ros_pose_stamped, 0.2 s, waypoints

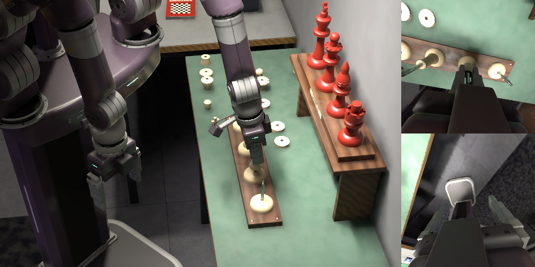R 316 -153 202, 0 0 -100, 0 -100 0, 94. L 426 210 95, 12 13 -98, 75 -67 0, 19. Base. Camera 1049 -726 1163, -49 57 -66, 77 64 -2
right_pose: {position: {x: 0.3156, y: -0.1527, z: 0.2016}, orientation: {x: -1.000, y: 0.000, z: 0.001, w: 0.000}}
right_gripper: {position: 0.0940}
left_pose: {position: {x: 0.4258, y: 0.2100, z: 0.0952}, orientation: {x: -0.909, y: -0.407, z: -0.080, w: 0.036}}
left_gripper: {position: 0.0187}
base: {forward: 0.0000, left: 0.0000, turn_left: 0.000}

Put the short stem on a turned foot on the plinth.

right_pose: {position: {x: 0.3152, y: -0.1523, z: 0.2017}, orientation: {x: -1.000, y: 0.000, z: 0.001, w: 0.000}}
left_pose: {position: {x: 0.4256, y: 0.2108, z: 0.0793}, orientation: {x: -0.909, y: -0.407, z: -0.082, w: 0.034}}
left_gripper: {position: 0.0125}
base: {forward: 0.0001, left: 0.0000, turn_left: 0.000}
